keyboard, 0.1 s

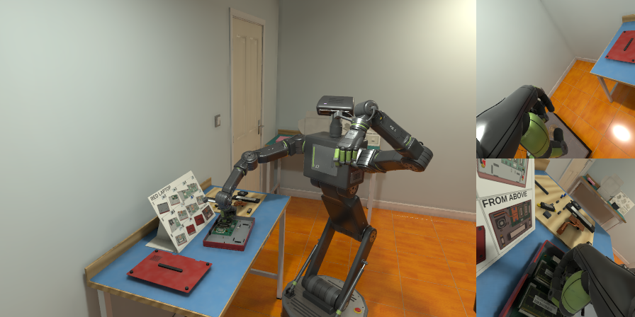R -69 859 1647, 0 100 4, 23 -4 97, 0, tips 17 39 106, 19 51 107, 7 43 75, -10 40 66, -22 39 60. L 378 373 1132, 1 100 0, 72 -1 70, 18, tips 17 -23 106, 17 -70 108, 6 -43 74, -10 -40 66, -22 -39 60. Base. Camera 877, 0 29 96, 100 0 0

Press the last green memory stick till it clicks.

R> d1 f3
